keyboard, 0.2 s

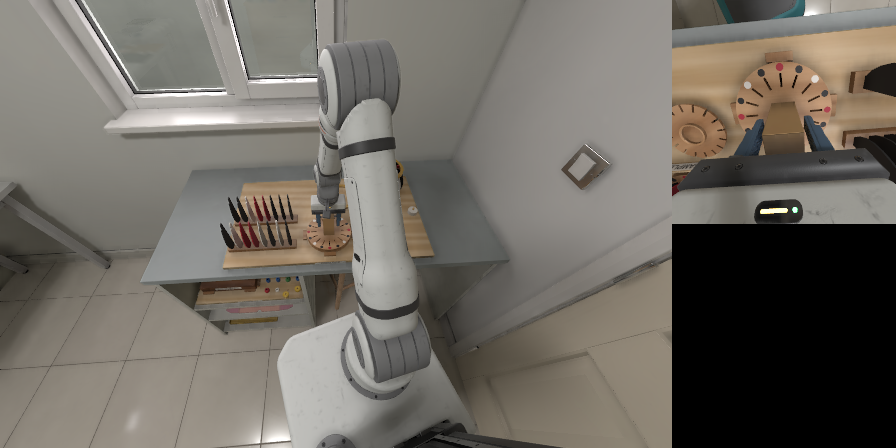R -26 675 540, -1 100 0, -100 -1 -7, 56. Base. Head -20 52. Camera 760, 0 78 62, 100 0 0

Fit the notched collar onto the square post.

> d4 r42 w1 q2
